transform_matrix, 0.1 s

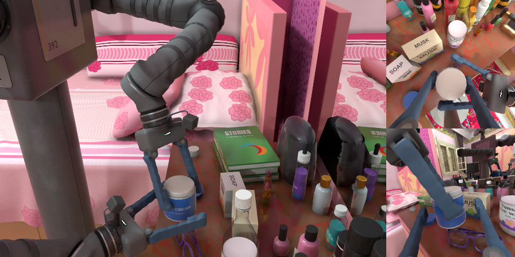R 410 -147 100, 64 76 0, 76 -64 0, 124. L 409 -150 126, 32 -23 -92, -57 -82 0, 70. Camera 566 -723 598, -19 87 -46, 98 21 -1
right matrix: -0.003 0.764 0.645 0.410 -0.002 -0.645 0.764 -0.147 1.000 0.001 0.003 0.100; gripper: 0.124
left matrix: 0.751 -0.575 0.325 0.409 -0.526 -0.818 -0.232 -0.150 0.399 0.004 -0.917 0.126; gripper: 0.070

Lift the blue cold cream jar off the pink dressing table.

right matrix: -0.004 0.764 0.645 0.410 0.002 -0.645 0.764 -0.147 1.000 0.004 0.001 0.100; gripper: 0.084
left matrix: 0.751 -0.575 0.325 0.408 -0.526 -0.818 -0.232 -0.150 0.399 0.004 -0.917 0.127; gripper: 0.060
